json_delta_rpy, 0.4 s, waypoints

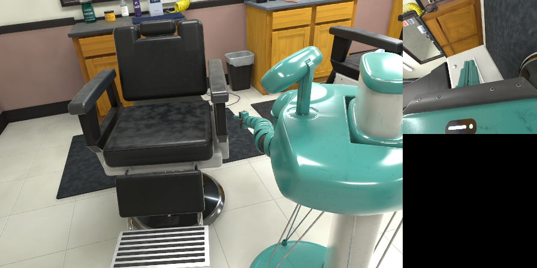R 535 -916 501, 79 -59 -16, -9 15 -98, 0. Camera 61 868 1450, 33 -80 -50, -94 -33 -9

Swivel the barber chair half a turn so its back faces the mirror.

{"arm": {"position": {"x": -43.0, "y": -2.4, "z": 9.5}, "rotation": {"roll": -0.4, "pitch": 0.0, "yaw": 0.3}, "grip": 0.60}}
